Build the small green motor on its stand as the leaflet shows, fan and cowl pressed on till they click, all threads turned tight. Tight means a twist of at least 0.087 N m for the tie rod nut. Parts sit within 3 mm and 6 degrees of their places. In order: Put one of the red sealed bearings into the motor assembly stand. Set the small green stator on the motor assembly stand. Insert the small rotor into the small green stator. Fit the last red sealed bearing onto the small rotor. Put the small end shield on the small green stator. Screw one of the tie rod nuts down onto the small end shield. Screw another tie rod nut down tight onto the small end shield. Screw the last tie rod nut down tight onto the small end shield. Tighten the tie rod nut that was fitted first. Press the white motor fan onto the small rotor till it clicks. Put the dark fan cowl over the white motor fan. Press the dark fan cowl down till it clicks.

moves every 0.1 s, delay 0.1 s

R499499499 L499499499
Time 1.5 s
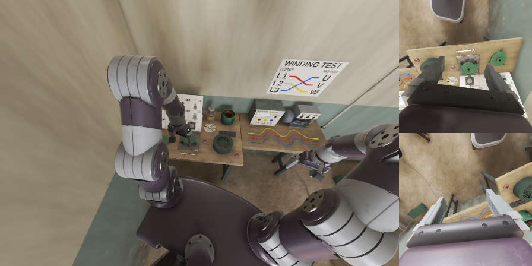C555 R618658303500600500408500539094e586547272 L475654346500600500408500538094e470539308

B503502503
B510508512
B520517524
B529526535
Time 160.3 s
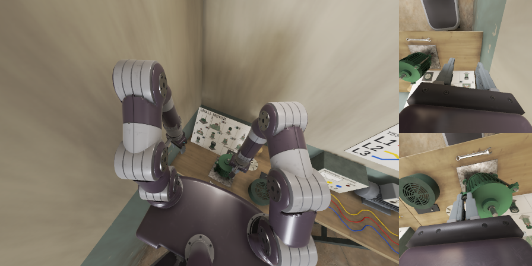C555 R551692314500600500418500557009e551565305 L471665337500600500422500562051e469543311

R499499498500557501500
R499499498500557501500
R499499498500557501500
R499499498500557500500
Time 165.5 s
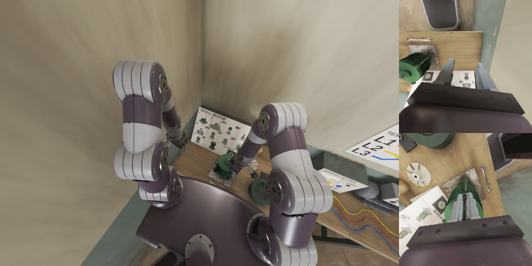C555 R551692314500600500423500436009e551565304 L471665337500600500422500562051e469543311

R500500498500557500500
R500500498500557500500
R500500498499555501500
R500500498500555501500
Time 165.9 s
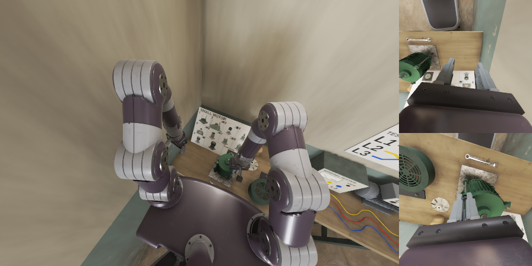C555 R551692314501600501402500518009e551565305 L471665337500600500422500562051e470543311

R500500498500557500500
R500500498500556501500
R500500498500556501500
R500500498500556501500
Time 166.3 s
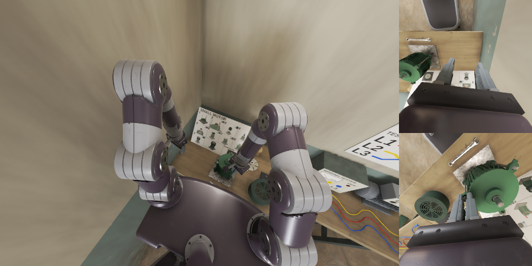C555 R551692314500600501450500587009e551565304 L471665337500600500422500562051e470543311

R500500498499556501500
R500500498499556501500
R500500498500557500500
R500500498500553500506
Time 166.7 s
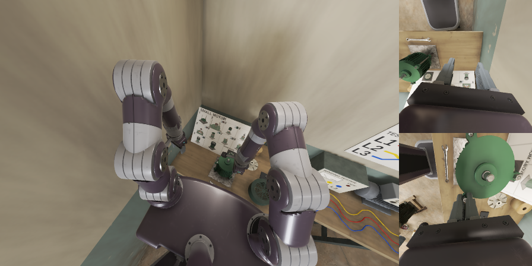C555 R551692314500600500534500594009e551565305 L471665337500600500422500562051e469543311

R500500498500535500500
hold
hold
R500499500500475500500
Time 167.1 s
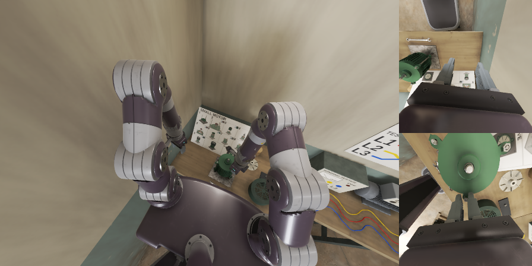C555 R551692314500600500570500571015e551565305 L471664337500600500422500562051e470543311

R500499499500451500500
R501499498500443500500
R501499499501443500500
R500500498500443500500
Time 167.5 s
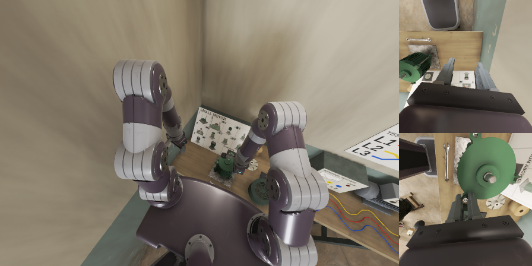C555 R551692314500600500508500600015e551565305 L471665337500600500422500562051e470543311

R500499498500444500500
R500499499500444500500
R501500499500444500500
R501500498500444499500
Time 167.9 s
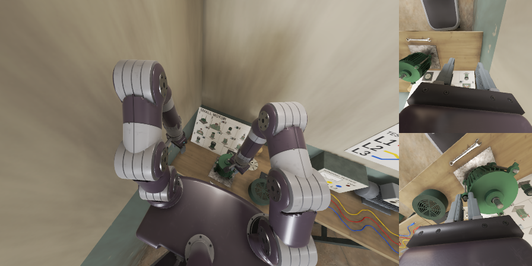C555 R551692314500600500428500570015e551565305 L471665337500600500422500562051e470543311

R500499499501444500500
R500499498500443500500
R501499498500444500500
R500500498500446500500
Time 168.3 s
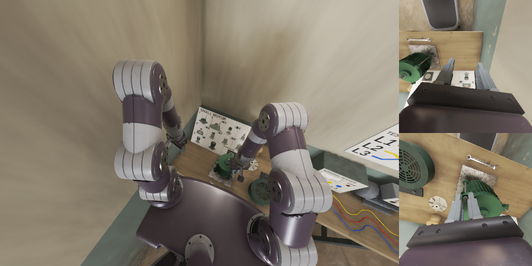C555 R551692314500600500401500490015e551565304 L471665337500600500422500562051e470543311

R500500499500448500500
R500500499500447500500
R500500499500445500500
R500499499500445500500
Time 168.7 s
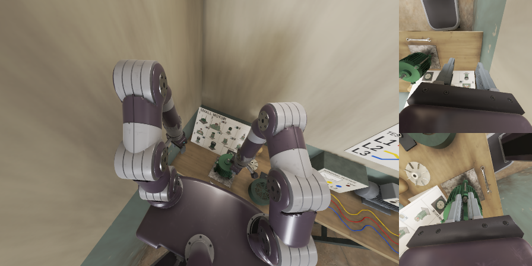C555 R551692314500600500441500419015e551566305 L471665337500600500422500562051e470543311

R501498499500445500500
R501499499500444500500
R500499499501444500500
R500499499501444500500
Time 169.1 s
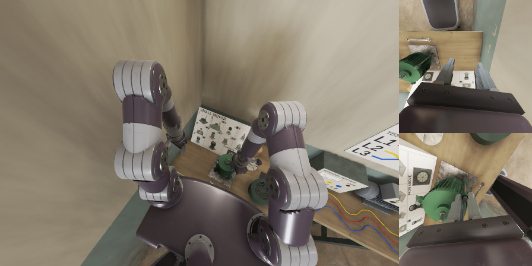C555 R551692314500600500522500403015e551565306 L471665337500600500422500562051e470543311

R501499499500444500500
R501499499500444499500
R500500499500445499500
R500499499500463500500
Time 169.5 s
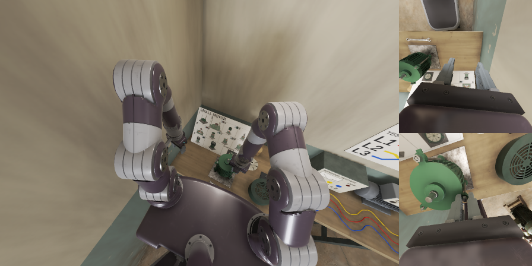C555 R551692314500600500589500454015e551565305 L471665337500600500422500562051e469543311

R500499499500486500493
hold
hold
hold
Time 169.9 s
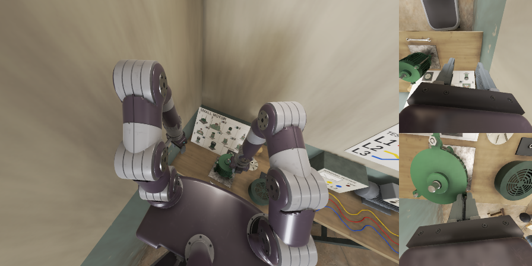C555 R551692314500600499597500476010e551565305 L472665337500600500422500562051e470543311

R501499499500502500500
R501499499500520500500
R501499498501543500500
R501499498501554500500
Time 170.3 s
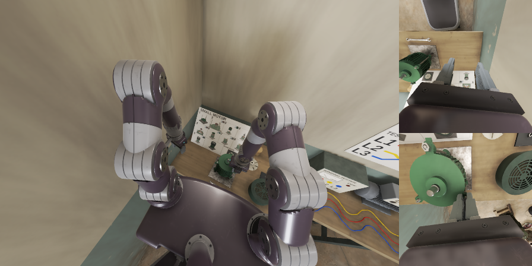C555 R551692314500600499590500455009e551565306 L472665337500600500422500562051e470543311

R501499498500557501500
R501499498500557501500
R501499498500557500500
R501499498500557500500
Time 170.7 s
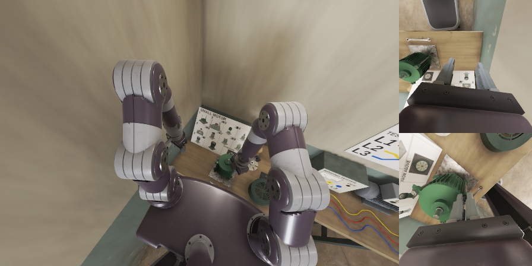C555 R551692314499600500524500403009e552565305 L472665337500600500422500562051e470543311

R501499498500556500500
R501499498500556500500
R500499498500556500500e500500505 Le500500499
R500499498499556501500
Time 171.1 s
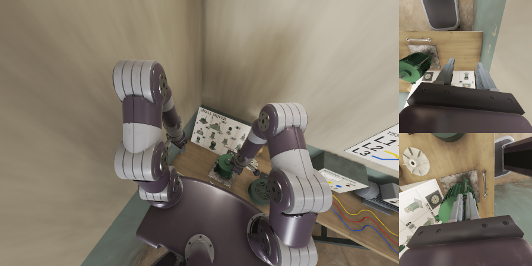C555 R551692314500600501440500420009e552566304 L471665337500600500422500562051e470543311

R501499498500556500500
R501499498500556500500
R500499498500556500500
R500499498500556501500
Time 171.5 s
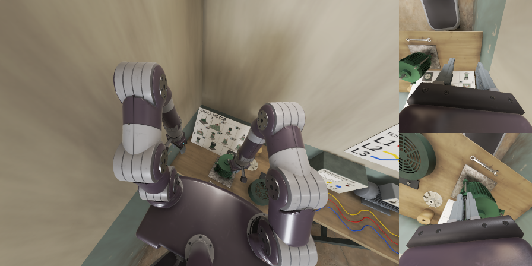C555 R551693314500600500400501494009e552566306 L472665337500600500422500562051e470544311

R500499498500556501500
R500499498500556501500
R500499498500556500500
R500499498500556500500
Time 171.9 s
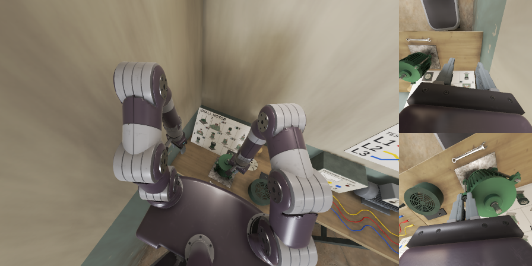C555 R551693314500600500431500572009e551566305 L471665337500600500422500562051e469544311

R500499498500556501500
R500499498500556501500
R500499498500556501500
R500500498500556500500
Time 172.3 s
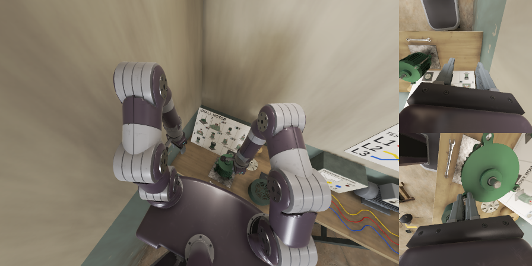C555 R551693314500600500511500599009e551566305 L471665337500600500422500562051e469544311

R500500498500555500506
R500500498500536500500
R500499499500514500500
hold
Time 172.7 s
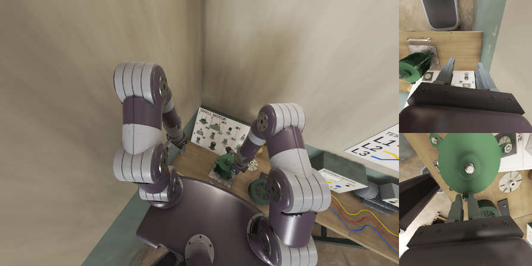C555 R551693314501600500570500572015e551567305 L471665337500600500422500562051e470544311

hold
R500499499500475500500
R500499499500451500500
R500500498500443500500
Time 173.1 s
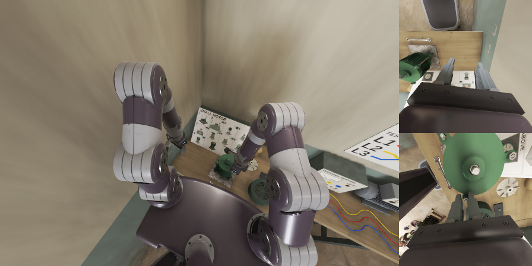C555 R551693314501600499549500587015e551566306 L471665337500600500422500562051e469544311

R500500498501443500500
R501499499501444500500
R501499499500445500500
R500499499500443500500
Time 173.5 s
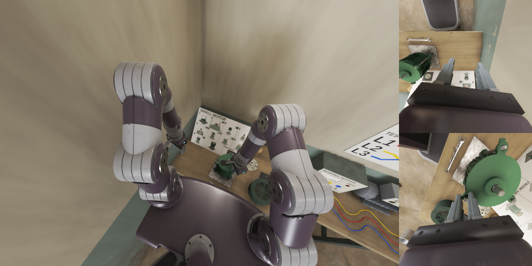C555 R551693314500600501465500594015e551567305 L471665337500600500422500562051e470544311

R500499499500443500500
R501499499500444499500
R501500498500444499500
R500500498500443500500
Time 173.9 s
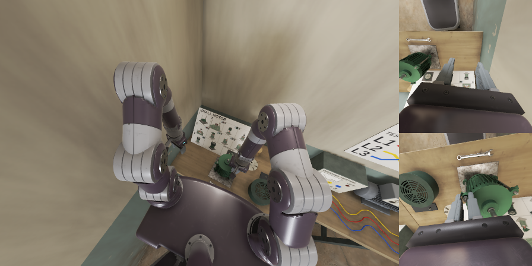C555 R551693314500600500406500533015e551566305 L471665337500600500422500562051e469544311

R500500498500444500500
R500499498501445500500
R500499498500444500500
R500500499500443500500
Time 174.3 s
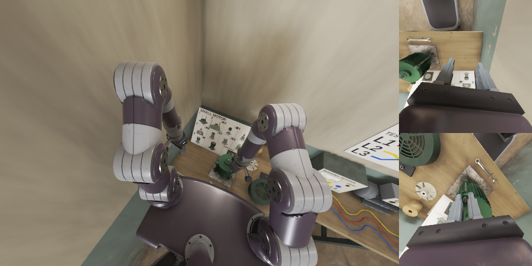C555 R551693314500600501414500449015e551566305 L471665337500600500422500562051e469544311

R501500500500444500500
R501499499500444500500
R500499499500444500500
R500499499501444500500
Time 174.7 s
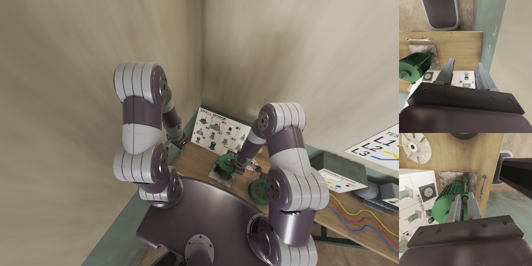C555 R551693314499600500484500401015e552567306 L471665337500600500422500562051e469544311

R500498500501443499500
R500499499500444499500
R500499499500444500500
R501499499500444500500
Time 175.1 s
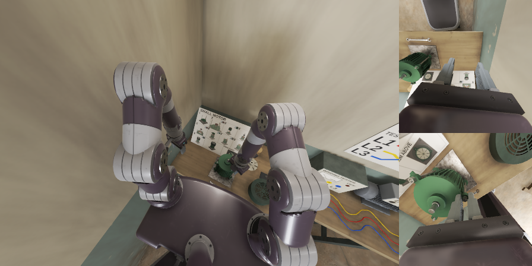C555 R551693314500600500565500424015e551567306 L471665337500600500422500562051e470544311

R501500499500448500500
R500500499500468500500
R500499499501489500484
R500498499501499500500
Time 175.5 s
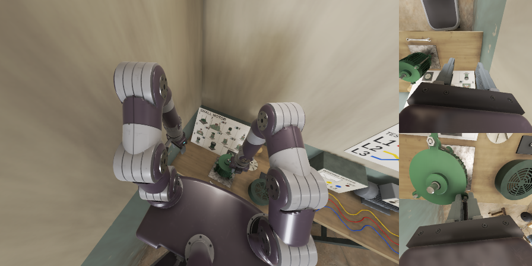C555 R551693314500600499597500476013e551567306 L471665337500600500422500562051e469544311

hold
hold
R501499498500504500500
R501499498500524500500
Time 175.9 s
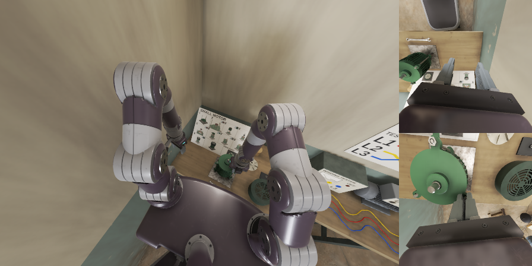C555 R551693314500600500597500475009e551567305 L471665337500600500422500562051e470544311

R501499498500545500500
R501499498500554500500
R501499498500555500500
R500499498500555501500
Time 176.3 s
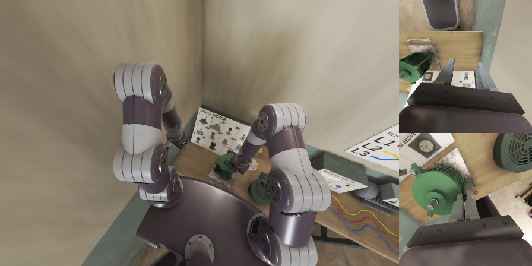C555 R551693314500600500560500420009e552567305 L472665337500600500422500562051e470544311

R500499498500555501500
R500499498500556500500
R500499498500555500500
R500499498500554500500
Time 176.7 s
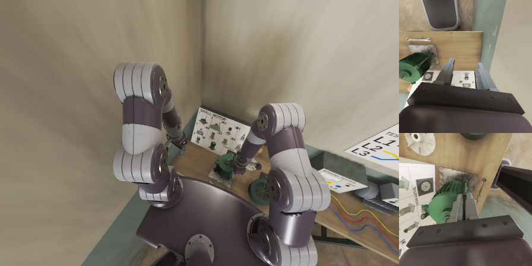C555 R551693314500600500479500402009e551567305 L471665337500600500422500562051e469544311

R500499498500555500500
R500499498500555501500
R500499498500555501500
R500499498501556500500
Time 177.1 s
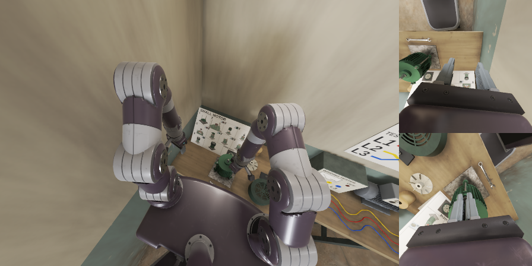C555 R551693314500600500413500452009e551567305 L471665337500600500422500562051e469544311

R500499498500555500500
R500499498500554500500e500501501
R500499499500555501500
R500499499500556501500
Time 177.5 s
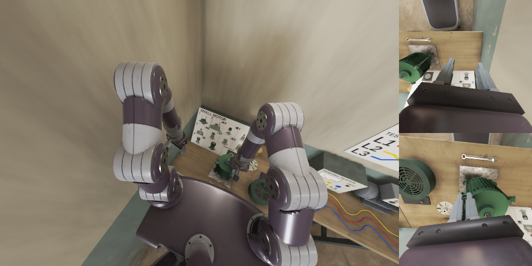C555 R551694314501600500406500534009e551567306 L471666337500600500422500562051e470544311

R500499499500555501500
R500499499500554501500
R500499498500555501500
R500499498500555501500
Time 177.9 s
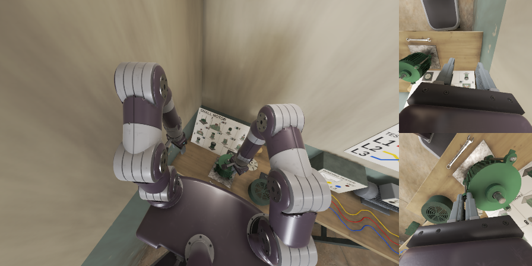C555 R551694314501600500464500593009e551567305 L471666337500600500422500562051e470544311

R500499498500555501500
R500499498500555500500
R500499498500551500500
R500499498500531500500
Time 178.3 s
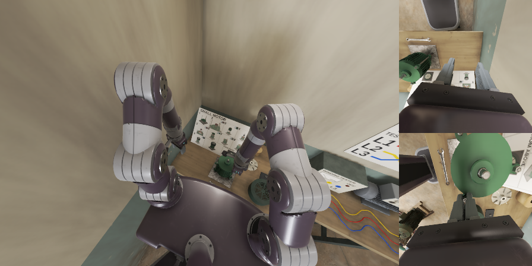C555 R551694314501600500547500588009e551567305 L471666337500600500422500562051e469544311

R500499498500510500500
hold
hold
R500499498500504500500
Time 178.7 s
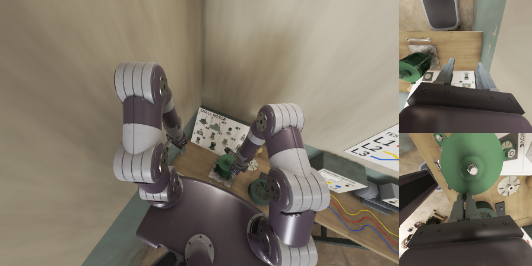C555 R551694314501600500562500578009e551567305 L471666337500600500422500562051e469544311

R500499498500508500500
R500499498500509500500
R500499498500509500500
R500499498500509500500
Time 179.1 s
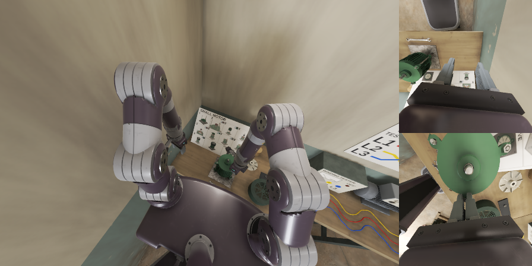C555 R551694314501600499571500571009e551567306 L471666337500600500422500562051e469544311

R500499498500509500500
R500499498500510500500
R500499498500510500500
R500499498500510500500
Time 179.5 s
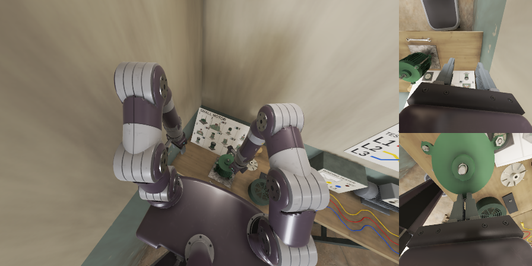C555 R551694314500600499580500560009e551567306 L471666337500600500422500562051e469544311

R500499498500509500500
R500499498500509500500
R500499498500510500500
R500499498500507500500
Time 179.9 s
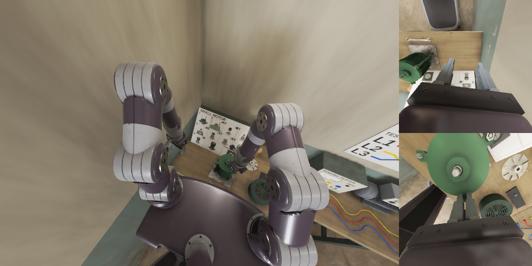C555 R551694314500600499588500548009e551567306 L471666337500600500422500562051e469544311

R500499498500505500500
R500499498500504500500
R500499498500504500500
R500499498501504500500
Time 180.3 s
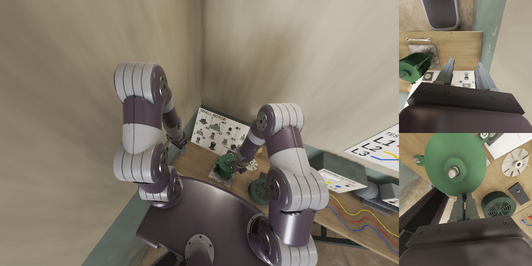C555 R551694314500600499591500542009e551567306 L471666337500600500422500562051e469544311

R500499498501504500500
R500499498500504500500
R500499498500503500500
R500499498500503500500
